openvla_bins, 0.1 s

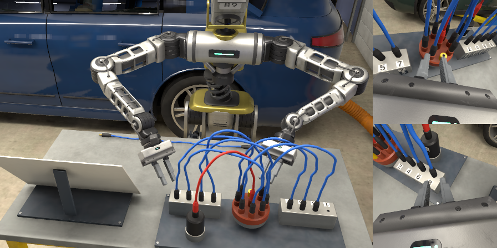R -59 183 1224, 42 90 -12, -83 32 -45, 23. L 260 175 1209, -46 85 -25, -84 -32 45, 23. Base. Camera 970, 0 -82 -57

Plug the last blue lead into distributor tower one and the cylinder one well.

119 118 134 135 119 128 54 130 120 133 136 139 128 54 128 128 128
